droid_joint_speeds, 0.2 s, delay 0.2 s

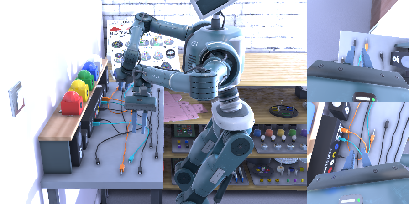R joints 104 12 -109 102 -95 98 -30, 441 -85 127, 24 -45 -86, -89 -46 0, 21. L joints 121 76 -123 132 71 -104 134, 344 402 146, 8 50 -86, 99 -14 1, 21. Torso joints 401. Base. Camera 271 1647 780, 1 -92 -39, -100 -1 -1

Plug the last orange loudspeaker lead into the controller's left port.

[-0.09, 0.32, -0.10, 0.18, 0.08, 0.03, 0.56, 0.81, 0.00, 0.01, 0.00, 0.00, 0.00, 0.00, 0.00, 0.81, 0.000, 0.000, 0.000, 0.00]
